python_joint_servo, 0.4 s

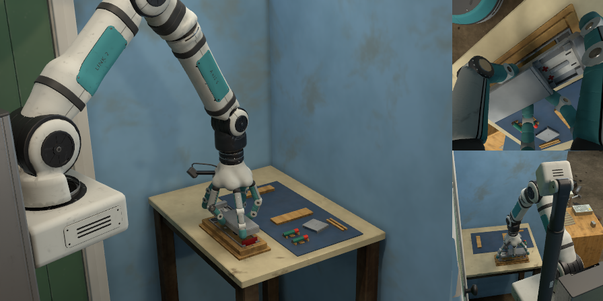R joints -2 41 110 0 29 16, 556 19 58, 0 0 -100, 97 -24 0, 50, tips 0 -33 146, 94 -31 142, 19 27 146, -19 27 146, -93 -30 144. Torso joints 740. Camera -486 -1097 828, 63 69 -36, 72 -69 -4
arm.servo_j([-0.035, 0.716, 1.913, 0.005, 0.508, 0.276])
arm.gripper.move(0.050)
arm.move_thumb(0.000, -0.033, 0.146)
arm.move_index(0.094, -0.031, 0.142)
arm.move_middle(0.019, 0.027, 0.146)
arm.move_ring(-0.019, 0.027, 0.146)
arm.move_little(-0.093, -0.030, 0.144)
torso.move(0.740)

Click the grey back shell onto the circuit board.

arm.servo_j([-0.036, 0.747, 1.902, 0.002, 0.489, 0.279])
arm.gripper.move(0.035)
arm.move_thumb(0.000, -0.006, 0.132)
arm.move_index(0.089, -0.029, 0.145)
arm.move_middle(0.011, 0.005, 0.136)
arm.move_ring(-0.010, 0.005, 0.136)
arm.move_little(-0.090, -0.030, 0.145)
